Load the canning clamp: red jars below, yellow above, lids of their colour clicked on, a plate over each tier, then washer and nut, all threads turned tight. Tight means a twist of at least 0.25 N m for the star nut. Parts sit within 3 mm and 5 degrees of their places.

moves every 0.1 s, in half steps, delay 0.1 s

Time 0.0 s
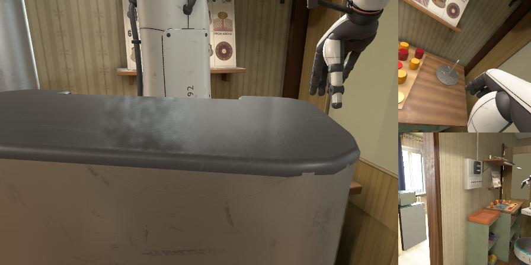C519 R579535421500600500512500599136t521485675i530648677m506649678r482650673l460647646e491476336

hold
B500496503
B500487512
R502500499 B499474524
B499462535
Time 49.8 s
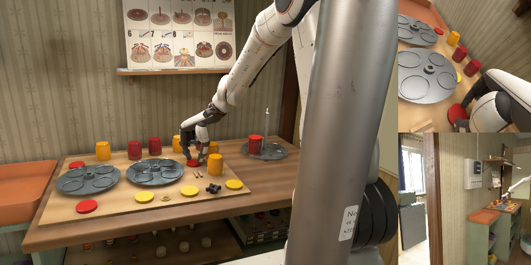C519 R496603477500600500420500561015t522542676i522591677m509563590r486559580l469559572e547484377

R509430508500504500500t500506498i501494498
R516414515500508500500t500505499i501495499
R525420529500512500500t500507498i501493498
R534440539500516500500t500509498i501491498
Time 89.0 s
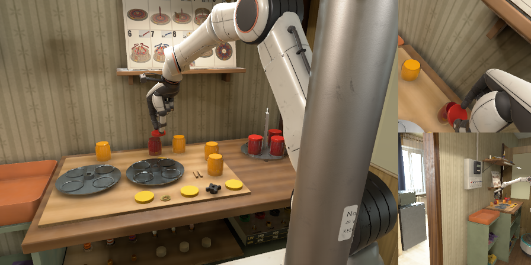C519 R460583499501600499449501586016t521540677i522590678m509564589r485561579l469559572e530492387

R491526505t501516496i502484495
R500524500t501518495i503482494
R503520497t501512497i502487496
R503518497t501511497i502490497
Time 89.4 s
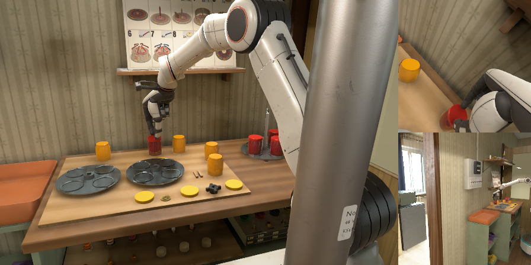C519 R457589501500600500449501586016t521540677i522589678m509564589r485561579l469559572e527495390

R503526497t501513497i502488497
R503528497t501515496i502486496
R505528496t501518496i502485496
Rt502520495i503483495
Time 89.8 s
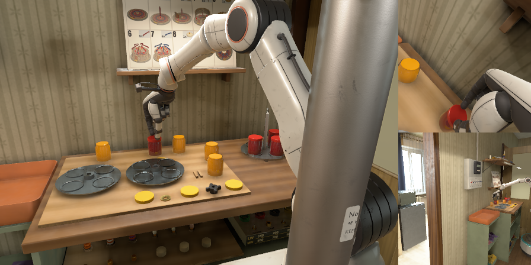C519 R457589502500600500449500586016t521539677i522588678m509564589r485561579l469559572e527496390

Rt502522494i503481494
hold
R503520495
R503508495
R503498497
R503492497
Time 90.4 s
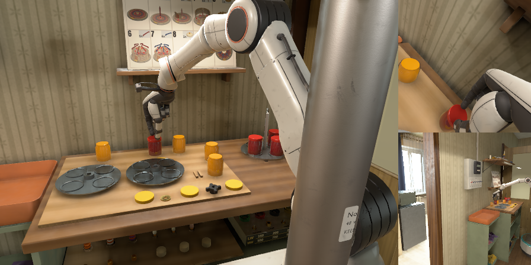C519 R457589502500600500449500586016t521539677i522589678m509564589r485561579l469559572e527496390

R506480492
R511464488t502515497i502486496
R524454476t502517496i503484495
R545454458500502500500t502519495i503482494
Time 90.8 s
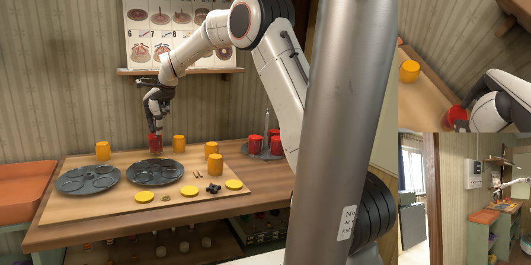C519 R458585500500600500449500586016t521540677i522589678m509564589r485561579l469559572e528494388

R564454449500508500500t502521495i503481494
R580454452498514501500
R591458461497520500500
R597460474499526498500
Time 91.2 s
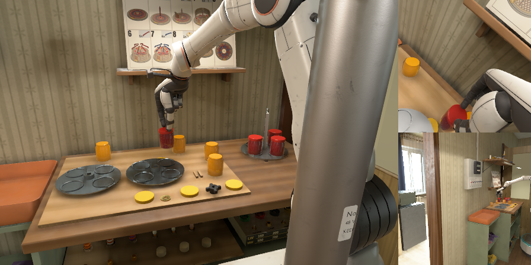C519 R475575489499600500458499591015t522540677i522589678m509564589r485561579l469559572e539483372

R597462487499530498500
R601464497497532497500
R605470504497532497500
R607480513499534498500
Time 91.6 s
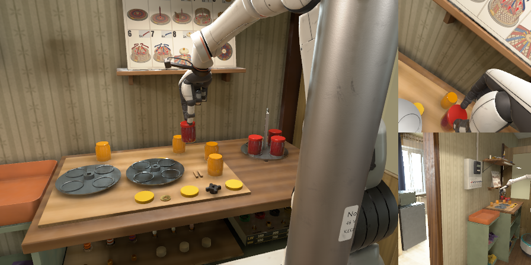C519 R493569488499600500477500597015t522540677i522589678m509564589r485561579l469559572e545480365

R605490520499534498500
R602492528499534496500
R601494534499534496500
R599494538500532497500
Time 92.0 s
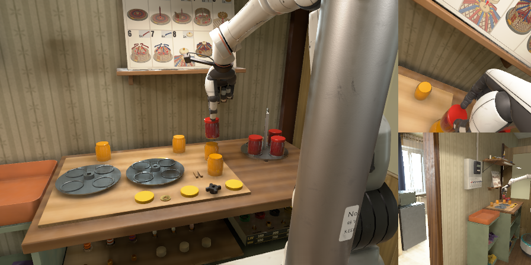C519 R518567494499600499506501600015t522540677i522589678m509564589r485561579l469559572e549479364

R599494544500528497500
R596492549500526497500
R589494553500522497500
R586496555502518499500
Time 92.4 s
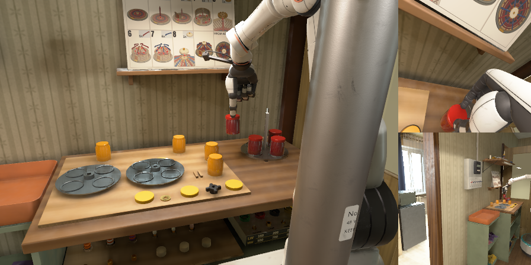C519 R538566504499600499525502597015t522540677i522589678m509564589r485561579l469559572e551481371

R574498555502512499500
R562498550503508497500
R553502549
R550508552502498499500
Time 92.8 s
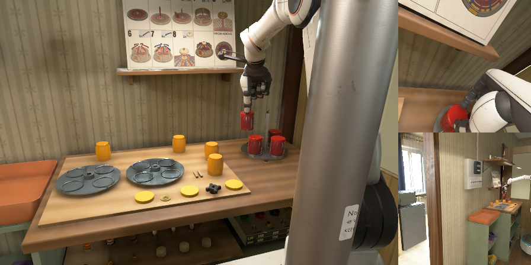C519 R551566514499600499531501595015t522540677i522589678m509564589r485561579l469559572e552484379

R545526548502496499500
R533550541502494499500
R519558528502494499500
R513546518503494500500
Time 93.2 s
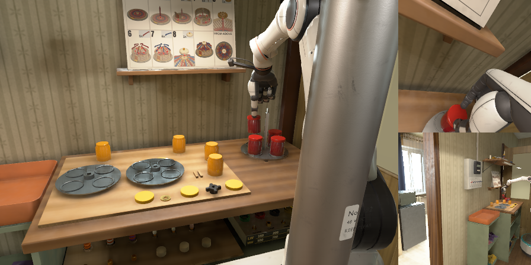C519 R559576525499600498527502596015t522540677i522589678m509564589r485561579l469559572e555491391

R508524509
hold
R499498498
R499496498502500499500
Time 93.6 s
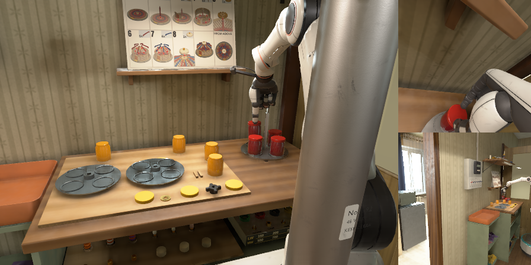C519 R560580526499600499525501597015t522540677i522589678m509564589r485561579l469559572e556492393

hold
hold
hold
hold
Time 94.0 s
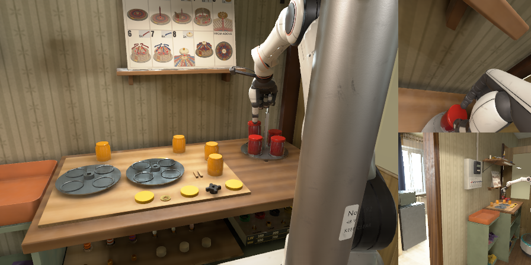C519 R560580526500600500525500597015t522540677i522589678m509564589r485561579l469559572e556492392

R497496497
hold
hold
hold
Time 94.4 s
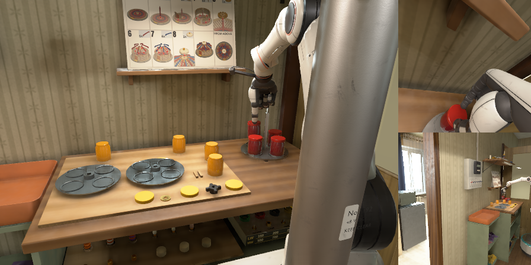C519 R560580526500600500525500597015t522540677i522589678m509564589r485561579l469559572e556492392

R500512497
R502528499
R502536499
R502530499
